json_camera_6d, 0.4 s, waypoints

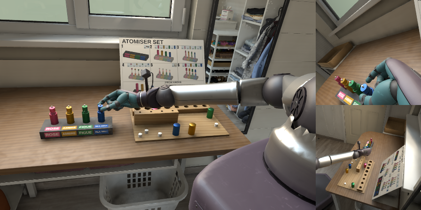R -200 4 786, -86 46 -24, -45 -42 79, 15, tips 15 26 125, 15 68 126, 6 43 71, -10 40 66, -22 39 59. Camera 479, 7 -88 -47
{"arm": {"position": [-0.200, 0.004, 0.786], "rotation": [-0.256, -0.784, -0.565, -0.448, -0.422, 0.789], "gripper": 0.015, "thumb": [0.015, 0.026, 0.125], "index": [0.015, 0.068, 0.126], "middle": [0.006, 0.043, 0.071], "ring": [-0.010, 0.040, 0.066], "little": [-0.022, 0.039, 0.059]}}

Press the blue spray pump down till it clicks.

{"arm": {"position": [-0.199, -0.017, 0.768], "rotation": [-0.440, -0.690, -0.575, -0.407, -0.417, 0.813], "gripper": 0.015, "thumb": [0.015, 0.026, 0.125], "index": [0.015, 0.068, 0.126], "middle": [0.006, 0.043, 0.074], "ring": [-0.010, 0.040, 0.065], "little": [-0.021, 0.039, 0.060]}}
